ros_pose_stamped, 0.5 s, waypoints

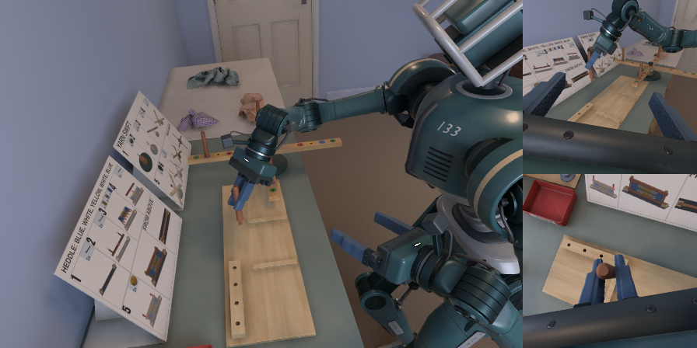R 563 -2 231, 50 30 -81, 52 -85 0, 14. L 337 208 309, 54 -84 -7, -82 -51 -25, 110. Base. Camera 519 696 786, -3 -82 -57, -99 9 -8
right_pose: {position: {x: 0.5631, y: -0.0020, z: 0.2307}, orientation: {x: -0.916, y: -0.257, z: -0.296, w: 0.082}}
right_gripper: {position: 0.0143}
left_pose: {position: {x: 0.3374, y: 0.2076, z: 0.3086}, orientation: {x: 0.593, y: -0.428, z: 0.635, w: 0.250}}
left_gripper: {position: 0.1100}
base: {forward: 0.0000, left: 0.0000, turn_left: 0.000}

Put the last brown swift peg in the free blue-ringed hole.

right_pose: {position: {x: 0.4901, y: -0.1909, z: 0.2528}, orientation: {x: -0.927, y: -0.219, z: -0.297, w: 0.072}}
right_gripper: {position: 0.0000}
left_pose: {position: {x: 0.3375, y: 0.2076, z: 0.3086}, orientation: {x: 0.594, y: -0.427, z: 0.635, w: 0.249}}
base: {forward: 0.0000, left: -0.0001, turn_left: 0.000}
